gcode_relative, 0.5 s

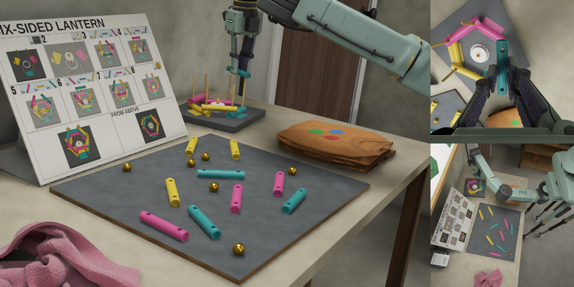R 741 -265 133, 0 0 -100, -59 -81 0, 16. Base. Camera 312 1091 415, 31 -89 -33, -93 -36 8

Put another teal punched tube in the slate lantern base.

G91 G1 X-0.2 Y-0.4 Z-21.1 A0.0 B0.0 C0.0 S11.5
